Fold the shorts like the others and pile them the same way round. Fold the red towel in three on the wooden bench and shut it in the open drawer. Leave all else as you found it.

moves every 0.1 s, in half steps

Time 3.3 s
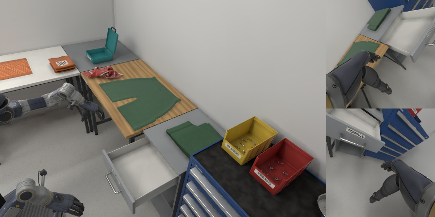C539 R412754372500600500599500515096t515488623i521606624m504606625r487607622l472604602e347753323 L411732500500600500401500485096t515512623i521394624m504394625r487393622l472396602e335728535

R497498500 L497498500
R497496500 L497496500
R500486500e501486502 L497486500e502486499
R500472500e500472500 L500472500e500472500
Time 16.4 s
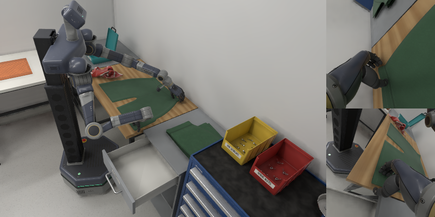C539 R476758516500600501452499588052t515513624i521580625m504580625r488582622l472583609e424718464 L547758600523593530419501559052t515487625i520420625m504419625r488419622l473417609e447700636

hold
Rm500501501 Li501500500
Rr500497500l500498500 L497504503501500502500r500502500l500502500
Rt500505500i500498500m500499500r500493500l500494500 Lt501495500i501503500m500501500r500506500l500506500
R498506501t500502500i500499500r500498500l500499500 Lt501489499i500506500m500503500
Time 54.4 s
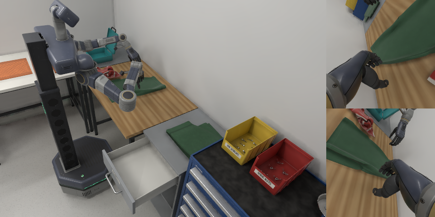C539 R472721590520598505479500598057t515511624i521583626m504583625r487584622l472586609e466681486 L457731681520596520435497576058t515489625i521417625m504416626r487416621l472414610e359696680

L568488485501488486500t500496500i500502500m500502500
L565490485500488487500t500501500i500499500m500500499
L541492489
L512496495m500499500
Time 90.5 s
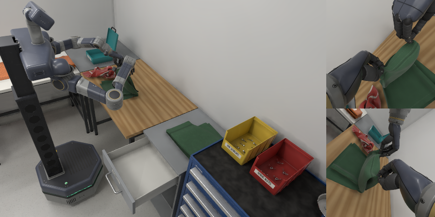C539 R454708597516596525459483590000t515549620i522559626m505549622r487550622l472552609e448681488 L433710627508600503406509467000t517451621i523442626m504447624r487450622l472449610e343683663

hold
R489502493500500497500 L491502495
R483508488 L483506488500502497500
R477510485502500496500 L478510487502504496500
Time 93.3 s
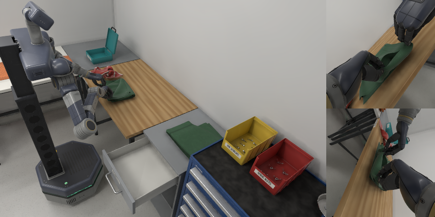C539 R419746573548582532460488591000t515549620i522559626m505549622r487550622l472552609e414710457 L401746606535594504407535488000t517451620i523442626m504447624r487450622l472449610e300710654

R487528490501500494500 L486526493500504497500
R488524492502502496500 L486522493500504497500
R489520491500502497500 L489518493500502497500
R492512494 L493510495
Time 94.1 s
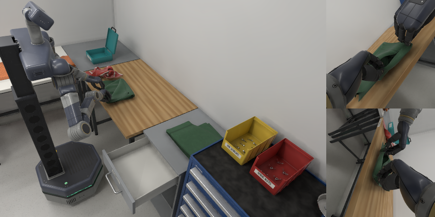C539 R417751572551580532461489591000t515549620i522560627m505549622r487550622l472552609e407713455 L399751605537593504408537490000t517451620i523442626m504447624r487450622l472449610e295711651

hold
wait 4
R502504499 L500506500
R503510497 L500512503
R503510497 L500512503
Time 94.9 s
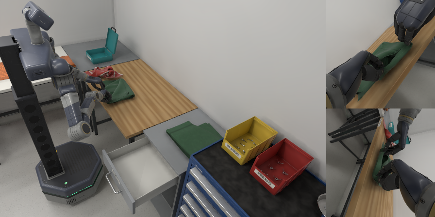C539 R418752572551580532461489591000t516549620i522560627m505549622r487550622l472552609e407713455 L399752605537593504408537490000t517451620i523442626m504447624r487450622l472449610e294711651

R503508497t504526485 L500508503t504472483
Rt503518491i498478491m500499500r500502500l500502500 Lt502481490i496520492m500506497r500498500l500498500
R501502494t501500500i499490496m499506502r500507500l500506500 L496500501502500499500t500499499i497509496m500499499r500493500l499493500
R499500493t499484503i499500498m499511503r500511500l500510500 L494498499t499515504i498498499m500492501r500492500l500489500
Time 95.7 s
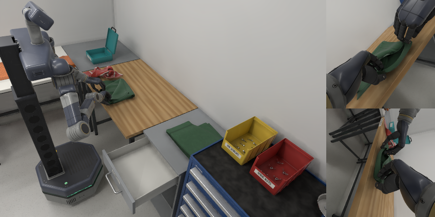C539 R418753570551580532461489591020t515528625i521564625m504563625r487563622l472565609e407711453 L398753605537593504408537491020t515472625i521437625m504436625r487437622l472435610e293711650

R495498491t500499500i500505500m500507500r500503500l500503500 L491498495t500501499i500497500m500498500r500497500l500496500
R493498488498500507500t500497500i500508500m500510500r500506500l500506500 L488498492499502506500t500503499i500495500m500495500r500494500l500494500
R488498486495500512500t500498500i500505500 L484498490499504514500t500502500i500497500
R486496483494500515500m500505500 L477496485498506517500
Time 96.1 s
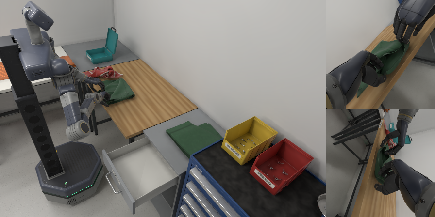C539 R416753567547583530461488591033t515525625i521573625m504573625r487569622l472571609e408708452 L395753603533594503406533492028t515475624i521432625m504431625r487431622l473429610e294710652

R483494480494500515500t500498500i500502500r500502500l500502500 L473496483498506517500t500502500i500498500m500498500r500498500l500498500
R482492479496500514500r500501500 L469494482500504516500
R484492477494500515500t500498500i500499500m500499500r500501500 L470494483500504516500i500499500
R489492481494500515500 L477494488498504517500
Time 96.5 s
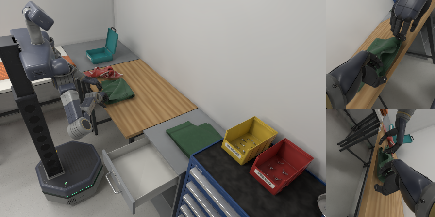C539 R413752563537589527463488592036t515523625i521574625m504575625r487571622l472573609e412700449 L389752600521598502402521495032t514477624i521430625m504429625r487429622l473427610e298706656

R494488487494500515500t500498500i500499500m500499500r500502500l500502500 L485492494497504515500t501502500i500498500m500498500r500498500l500498500
R499480493495502512500m500499500 L492484499499502511500
R505472496493504511500t500498500i500501500r500503500l500503500 L495472504501498510500t500503500i500497500m500497500r500497500l500497500
R507462496492506509500 L499460508499496508500e530478517
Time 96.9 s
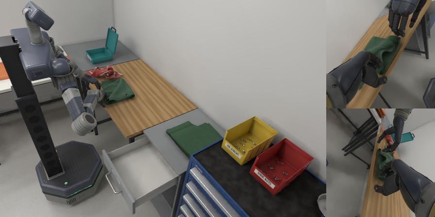C539 R412748561529593522465488593037t515522625i521573625m504574625r487573622l472575609e418692450 L387749600512599500401512496036t515479624i521427625m504427625r487427622l473425610e303703659

R509454498494506508500t500497500i500502500m500502500r500502500l500503500 L502452512499498508500t500503500i500497500m500498500r500498500l500497500
R513452500494506508500 L502448514501498507500
R514456501494508508500t500497500r500502500 L502450514501496507500t500502500m500498500r500498499
R514460501494508508500 L503458519499494506500
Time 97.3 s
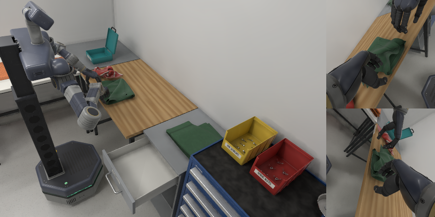C539 R415739560524596517470491595041t514519625i521575625m504575625r487575622l472578609e425684452 L387739602507600500400507494041t515481624i521425625m504425625r487425622l472422610e309697663

R518464500495510509500i500501500m500501500l500501500 L505464522500492503500t500502500i500499500l500499499
R524466504496510508500 L508466525500490500500m500499500r500499500
R529468507496510508500t501499500i500502500m500501500r500501500l500502500 L513466528500490500500i500499500m500499500l500498500
R535468510496510508500m500501500 L518466534500488503500i500499500
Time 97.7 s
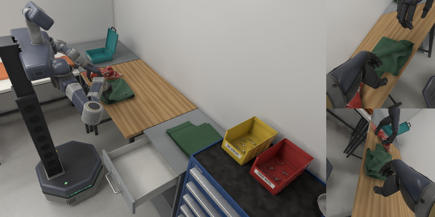C539 R420731561518598511478493597044t515518625i521576625m504576625r487577622l472579610e429677454 L389731608504600500401504487044t515483624i521424625m504424625r487423621l472421609e310694664

R541468512496510508500t500498500m500501500r500502500 L521468537500488503500t500501500i500499500m500499500r500499500
R544468515496510508500m500501500r500501500 L523470540500490500500i500499500e506472508
R547470516498510507500i500501500m500501500r500501500l501501500 L526470546500490500500t500502500i500498500m500498500r500498500l500499500
R551470517497510505500t500499500m500501500r500501500 L529470551500490503500i500499500
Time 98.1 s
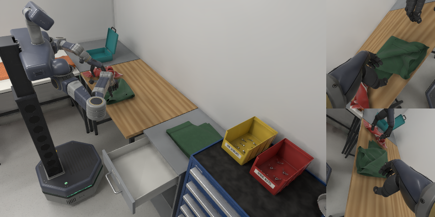C539 R430724564512599508486494599047t515516625i521577625m504578625r487578622l472580609e433672457 L394724617503600500402503478046t515484624i521422625m504422625r487422621l472420609e311688666

R556472521495510507500t500499500i500502500m500502500l500501500 L532472554500490503500i500499500r500498500l500498500
R560474522496510508500m500501500r500501500l500501500 L536474556500490500500i500499500l500499500
R565474524496510508500t500499500m500501500r500502500e525486534 L539474559500490500500t500501500m500499500l500499500e505494503
R567474525496510508500t500499500m500501500r500501500l500501500e526484538 L540476563500490500500i500499500e514478504
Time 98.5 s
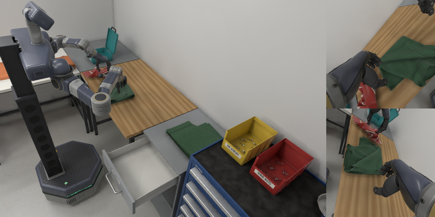C539 R443718569506600504494497600049t515515625i521579625m504579625r487579622l472581610e438670464 L403718630501600500404501471049t515485624i521421625m504421625r487420621l472419610e313685667

R571476526495510507500t500498500i500501500r500502500l500501500e526488541 L542478566501488502500t500502500i500498500m500499500r500499500l500499500e519474507
R573478528495510507500m500501500r500501500e527494545 L545480569501488502500e525480505
R570480528498510507500e524494545 L544482568500490500500i500499500e523486502
R544488518 L526490541
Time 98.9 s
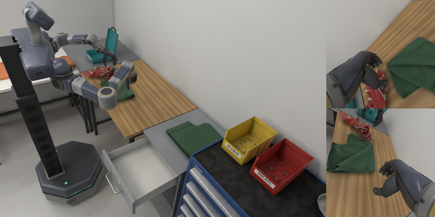C539 R457714574501600500500500600051t515514625i521580625m504580625r487581622l472582610e444668473 L411714643500600500407500464052t515486624i521420625m504420625r487420621l472418610e318680668

R514496504500502500500 L507494512
hold
hold
hold
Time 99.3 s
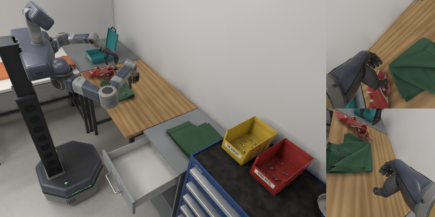C539 R461713576500600500502500600052t515513625i521580625m504580625r487581622l472582610e444668474 L413713646500600500407500463052t515487624i521420625m504420625r487420621l472418610e318680668

hold
R500500500 L500502500
R500500500
hold
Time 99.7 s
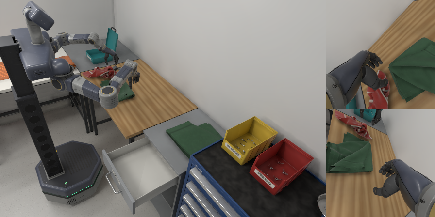C539 R461714576500600500502500600052t515513625i521580625m504580625r487581622l472582610e444668474 L414714646500600500407500463052t515487624i521420625m504420625r487420621l472418610e318680668

hold
L504502492500502500500t500499500r500501500l500501500
L507506484503504500500r500502500l500502500
L510508478503506500500t501495500i500503500m500501500
R499500498 L510508478502508499500t500497500m500503500r500502500l500502500
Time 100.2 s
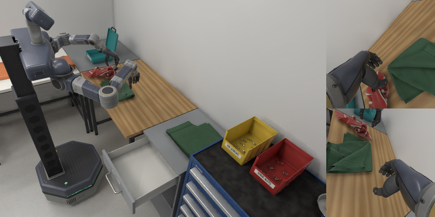C539 R461714576500600500502500600052t515513625i521580625m504580625r487581622l472582610e444668474 L415715644500600501406501466050t515485624i521420625m504420625r487421621l472419610e321681668

L511508475502508499500t501494500i500503500m500502500
L512508474503508500500t500499500i500502500m500503500r500502500l500502500
L512510474503508500500t500496500i500503500m500501500
L513512471502508499500t499500500i500502500m500502500r500502500l500502500
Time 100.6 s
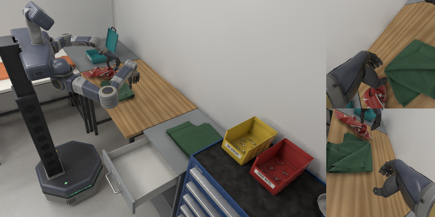C539 R461714576500600500502500600052t515513625i521580625m504580625r487581622l472582610e444668474 L418717639500600503404501471043t515481624i521424625m504423625r487423621l472421609e325682667

L514512470503508497500t500496500i500502500e523500496
L516512469504508499500t500500501m500502500r500502500l500502500e524500498
L517516467503510500500t500496500i500502500m500501500e526504497
L517518465502510499500t500501500m500502500r500502500l500502500e530506493
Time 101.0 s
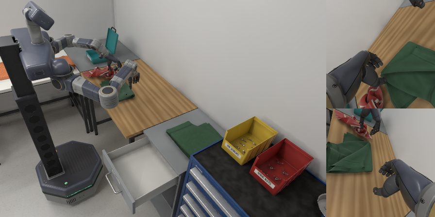C539 R461714576500600500502500600052t515513625i521580625m504580625r487581622l472582610e444668474 L422720633501600505403502477039t515479625i521426625m504425625r487425621l472423609e330682667

L517520465503510497500
L517522465504512499500t500501500i500502500m500502500r500502500l500502500
L518524462503512500500t500495499m501500500
L521526459503512497500t500498500i500502500m500502500r500502500l501502500
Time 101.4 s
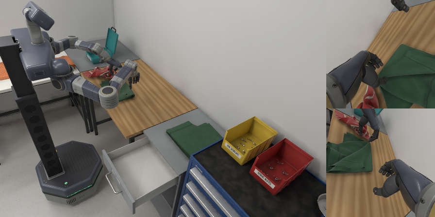C539 R461714576500600500502500600052t515513625i521580625m504580625r487581622l472582610e444668474 L427725624502600507401503486036t515478624i521428625m504427625r487427621l472425609e337684665

L522530458503512497500t500495499i500502500
L521534459504512499500t500500501m500503500r500502500l500502500
L522538458504514499500t500496500i500502500m500501500e536512483
L522542455504514499500t500500501m500502500r500502500l500502500e536510483
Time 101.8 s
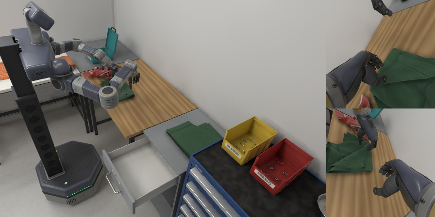C539 R461714576500600500502500600052t515513625i521580625m504580625r487581622l472582610e444668474 L432733615504599510400504496031t515475624i521430625m504429625r487429621l472427609e344688661

L524544454503514497500t500496499i500503500
L524546451503514497500t499500500i500501500m500503500r500502500l500502500
L526550450504516499500t500496499i500501500m500501500
L526550453506514498500t500502500i500499500
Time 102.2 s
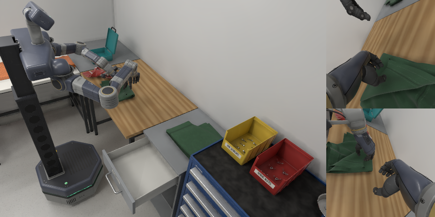C539 R461714576500600500502500600052t515513625i521580625m504580625r487581622l472582610e444668474 L438744605505599512400505508026t515473624i521432625m504432625r487431621l472429609e352692656

L514544470503508497500t500501500i500500501m500501500
L502536490i500500501m500501500e504514492
L497528503i500501500
L496524501
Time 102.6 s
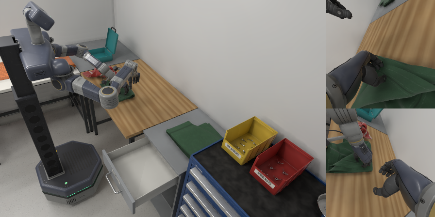C539 R461714576500600500502500600052t515513625i521580625m504580625r487581622l472582610e444668474 L440752601507599513401505511026t515474624i521432626m504432625r487431621l472430610e355696653

L497520500
L498516501
L497512500
Lt500501501
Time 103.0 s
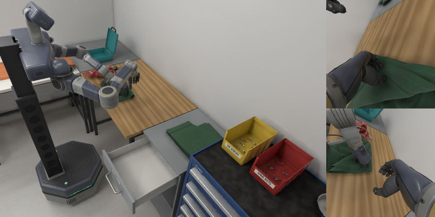C539 R461714576500600500502500600052t515513625i521580625m504580625r487581622l472582610e444668474 L440755601507599513401506511026t515474624i521433625m504432625r487431621l472430610e354698652

hold
L498504501t501501501m500499501
Li500499500
hold
Lt501501500
Lt501499500i500500499m500501500r500503500l500503500
Li500502500m500502500r500502500l500502500
L498504501t501498500i500503500m500503499r500503500l500502500
Lt501492498i500503500r500504500l500504500
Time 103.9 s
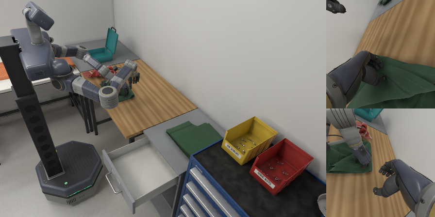C539 R461714576500600500502500600052t515513625i521580625m504580625r487581622l472582610e444668474 L440755601507599513401505511025t515473625i521434625m504434625r487434621l472432610e354698652

L500504500499502498500t502482495i500507498m500505498r500505500l500505500
L500504500500502497500t503473491i499512497m500507498
L500502500500500497500t503474489i499513495m500508497
L500500500t503480491i499512496m501507498r500502500l501502500
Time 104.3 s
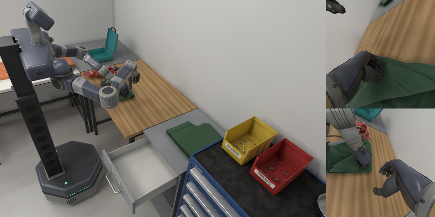C539 R461714576500600500502500600052t515513625i521580625m504580625r487581622l472582610e444668474 L441756601508599513401507512000t516454619i520440623m504439623r487439621l472437610e354699652

Lt502485493r500502500l501503500
L500500500500500497500r500502500
Lt502483492i500513496m500507498r500503500l500502500
L500500500t502484492l500502500
L500500500499500498500t503480490i500516495m500508498
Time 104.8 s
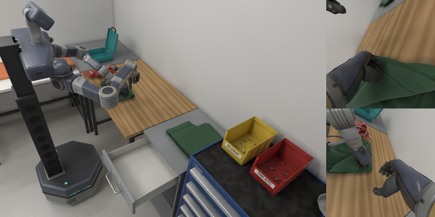C539 R461714576500600500502500600052t515513625i521580625m504580625r487581622l472582610e444668474 L441756601510599513401508512000t516454620i520440624m504441624r487442621l473440610e354699652

L502500499i500516494m500509497r500502500l500502500
L502500499t503476487i500518493m500510496
Lr500502500l500502500
L500500500t503474486i499519492m501510496
L502500499t504473485i498520492m501511496
